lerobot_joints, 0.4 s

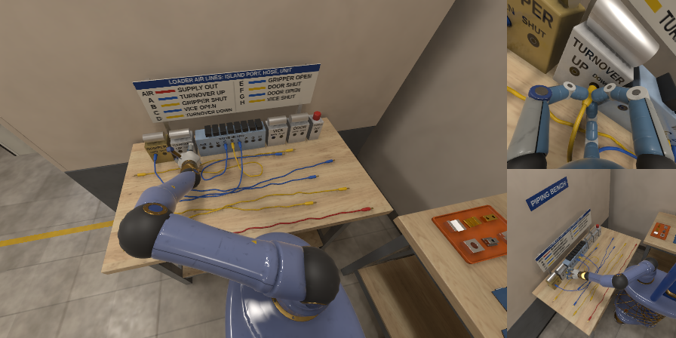R joints -73 67 -51 102 19 -24 124, 665 301 63, 91 11 -40, 16 -98 9, 9, tips 0 -14 132, 7 4 131, -12 7 132. Torso joints 543. Base. Head -12 52. Camera 13 136 710, 60 -13 -79, -21 -98 0
{"j1.pos": -73.0, "j2.pos": 67.2, "j3.pos": -51.0, "j4.pos": 101.5, "j5.pos": 19.1, "j6.pos": -23.6, "j7.pos": 124.5, "grip.pos": 6, "thumb_x.pos": 0.0, "thumb_y.pos": -13.8, "thumb_z.pos": 132.2, "index_x.pos": 7.5, "index_y.pos": 4.3, "index_z.pos": 131.2, "middle_x.pos": -12.3, "middle_y.pos": 7.5, "middle_z.pos": 131.7, "t1.pos": 542.5, "forward.pos": 0.0, "left.pos": 0.0, "turn_left.pos": 0.0, "pan.pos": -12.0, "tilt.pos": 52.0}

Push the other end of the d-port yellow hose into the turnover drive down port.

{"j1.pos": -70.7, "j2.pos": 67.6, "j3.pos": -50.4, "j4.pos": 98.8, "j5.pos": 18.3, "j6.pos": -22.8, "j7.pos": 124.1, "grip.pos": 0, "thumb_x.pos": -1.0, "thumb_y.pos": 2.7, "thumb_z.pos": 118.3, "index_x.pos": 2.1, "index_y.pos": 1.2, "index_z.pos": 127.9, "middle_x.pos": 6.4, "middle_y.pos": -10.5, "middle_z.pos": 109.8, "t1.pos": 542.7, "forward.pos": 0.1, "left.pos": 0.0, "turn_left.pos": 0.0, "pan.pos": -12.0, "tilt.pos": 51.9}
